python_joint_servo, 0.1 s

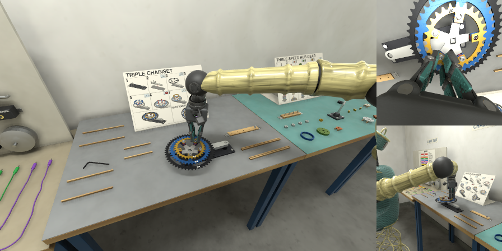R joints 113 29 74 108 -72 -80 81, 673 2 940, 0 0 -100, 12 99 0, 14. Torso joints 520. Base. Camera 138 4 1384, 81 5 -59, 6 -100 0
arm.servo_j([1.973, 0.509, 1.291, 1.879, -1.262, -1.398, 1.419])
arm.gripper.move(0.014)
torso.move(0.520)
base.move(0.000, 0.000, 0.000)

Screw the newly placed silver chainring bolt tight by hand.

arm.servo_j([1.936, 0.507, 1.332, 1.876, -1.290, -1.430, 0.982])
torso.move(0.521)
